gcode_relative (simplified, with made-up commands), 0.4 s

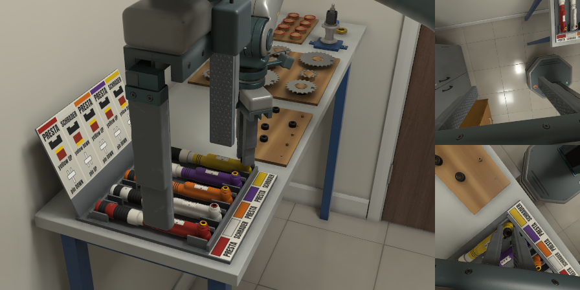R 495 -42 908, 0 0 -100, -68 74 0, 19. L 360 500 1252, 0 0 -100, 0 -100 0, 128. Base. Camera 179 886 1542, 32 -79 -53, -92 -38 1

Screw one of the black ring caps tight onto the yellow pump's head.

T1 G91 G1 X0.7 Y-0.2 Z-0.1 A0.0 B0.0 C-47.9 S13.1
